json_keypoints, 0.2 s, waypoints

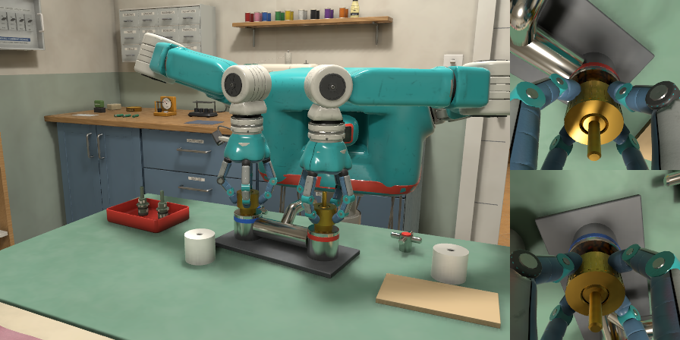R 475 -87 87, -1 0 -100, -31 95 0, 34, tips 0 -23 121, 23 0 121, 0 24 122, -24 0 122. L 514 69 88, 0 1 -100, -92 39 0, 34, tips 0 23 123, 24 0 123, 0 -25 123, -24 0 123. Base. Camera 1262 230 338, -91 -35 -23, -36 93 0
{"right": {"points": [475.9, -87.2, 206.9, 483.7, -112.7, 86.9, 466.8, -61.8, 87.0], "thumb": [0.0, -22.7, 121.5], "index": [23.1, 0.0, 121.1], "middle": [0.0, 24.3, 121.8], "ring": [-24.1, 0.0, 121.8]}, "left": {"points": [513.6, 68.5, 207.7, 488.7, 80.0, 87.8, 538.7, 58.9, 87.7], "thumb": [0.0, 22.8, 122.9], "index": [24.2, 0.0, 122.7], "middle": [0.0, -24.9, 122.7], "ring": [-23.6, 0.0, 122.7]}, "base": [0.0, 0.0, 0.000]}

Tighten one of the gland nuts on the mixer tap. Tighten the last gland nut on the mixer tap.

{"right": {"points": [476.0, -85.7, 208.7, 479.6, -104.6, 88.6, 470.8, -66.7, 88.7], "thumb": [0.0, 7.2, 100.7], "index": [-16.7, 0.0, 90.2], "middle": [0.0, -18.1, 88.0], "ring": [17.7, 0.0, 88.4]}, "left": {"points": [515.2, 68.1, 208.9, 498.0, 78.4, 88.9, 532.8, 59.4, 88.9], "thumb": [0.0, -1.7, 109.5], "index": [-8.3, 0.0, 103.2], "middle": [0.0, 8.1, 102.8], "ring": [8.8, 0.0, 103.3]}, "base": [0.0, -0.1, 0.000]}
